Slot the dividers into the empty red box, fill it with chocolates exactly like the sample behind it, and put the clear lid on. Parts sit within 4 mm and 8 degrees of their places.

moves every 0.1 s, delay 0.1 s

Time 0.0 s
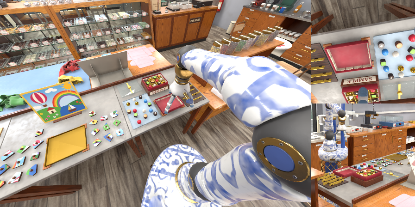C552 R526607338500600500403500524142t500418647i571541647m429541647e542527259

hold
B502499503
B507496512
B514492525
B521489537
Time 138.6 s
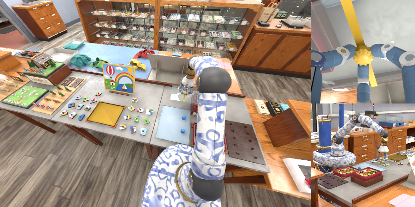C552 R557645389501600501446500584023t500480647i518510646m485509646e545553315

R522500450500500499500
R521500450500501499500m512491493
R521500450500501499500
R521500450
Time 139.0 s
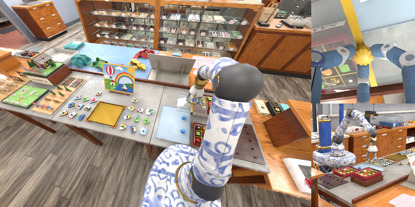C552 R566645366502600502446499584023t500480647i518510646m485509646e547541299

R521500450499501499500
R522500450500501499500
R521500450
R521500451
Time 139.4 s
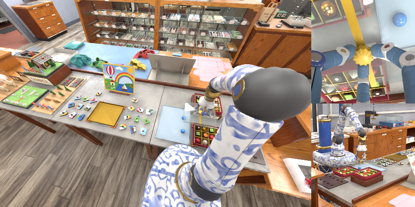C552 R576645344503600504447499585023t500480647i518510646m485509646e549533284

R521501451499501499500
R521503451
R520507455
R515518467
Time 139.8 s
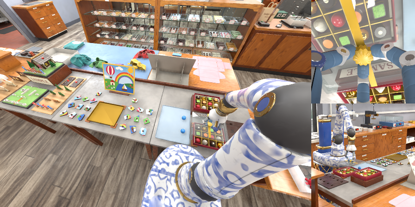C552 R585646323504600504448499585023t500480647i518510646m485509646e550529270

R509528481i487493493m511490494
R505528492
R502522498500500499500
R500512499
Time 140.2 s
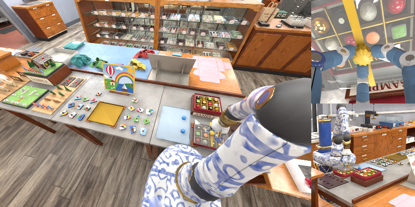C552 R589657315504600503448500585023t500480647i517510646m484508647e553530273

hold
Ri489492494m513491493
hold
hold
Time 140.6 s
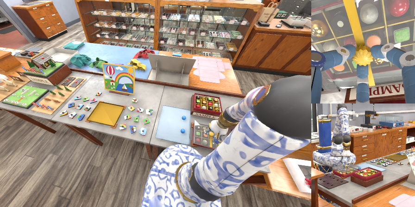C552 R589659315505600503448500585023t500480647i517510646m484508647e554531275

hold
R500503501500498498500
R500505502500497496500
R502504503
R504502503
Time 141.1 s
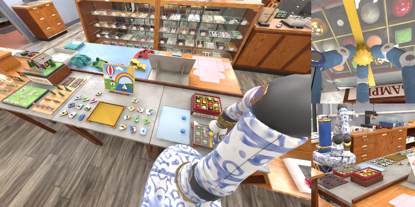C552 R589661315508600504446501584023t500480647i517510646m484508647e554531277

R504504502499500502500i489491495
R503506502497500504500
R501507501
R499506500499500502500
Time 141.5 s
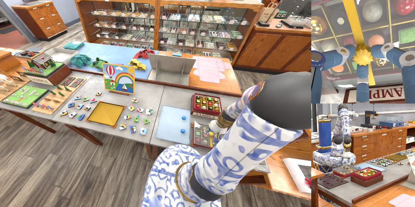C552 R590663316505600501446502584023t500480647i517510646m484508647e556533280

R499505499
R500504499500500500500
R499502500
R499501500
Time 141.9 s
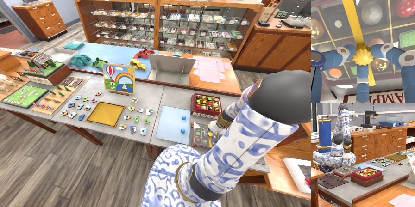C552 R590665316504600500446502584023t500480647i517510646m484508647e558534283

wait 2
Rt500506497i495495497m507496496
R500502500t500499500i499500500m501500500
Ri501501500m499500500
Rt500499500i502501500m498501500
Rt500498500i502501500m498501500
R500501500t500497500i503502500m497502500
R500499500t500491500i509505501m490506500
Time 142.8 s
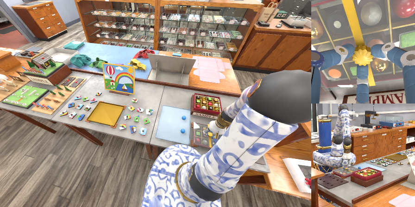C552 R590665316504600500446502584026t500478647i518511646m482509647e558534283

R500495499t500484500i516509501m484510500
R500487499t500486500i517510501m486509500
R501478499t500493500i508505500m492505500
R506469498500500501500i502501500m498502500
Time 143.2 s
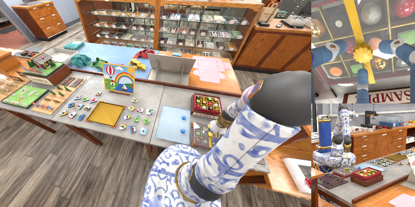C552 R590663316504600500445502584056t500463647i531518647m469517647e556533280

R511463496
R521464493499500502500i499499500
R529468490499500502500
R532476489499500502500
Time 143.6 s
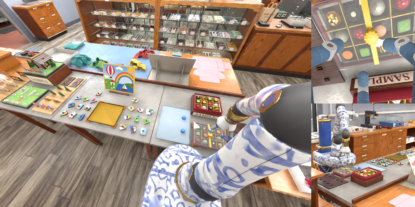C552 R595648314502600500445501584061t500462647i534519647m467519647e553529270

R531485488
R527490490
R521493492
R512496496
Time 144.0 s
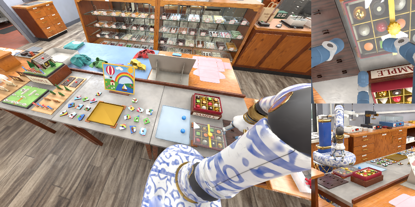C552 R608640309500600500445500584061t500462647i533519647m467519647e555529268

hold
hold
R500500500
hold
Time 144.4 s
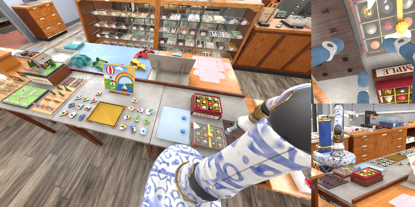C552 R611639308500600500445500584061t500462647i533519647m467519647e556530269

hold
hold
hold
hold
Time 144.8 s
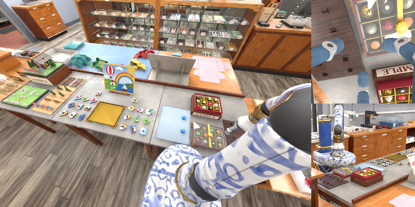C552 R611639308500600499445501584061t500462647i533519647m467519647e556530269

hold
hold
hold
hold
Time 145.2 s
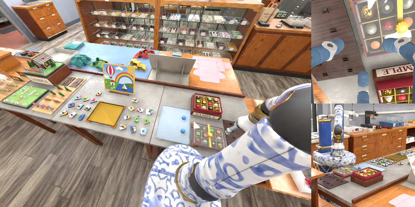C552 R611639308500600499445501584061t500462647i533519647m467519647e556530269

done
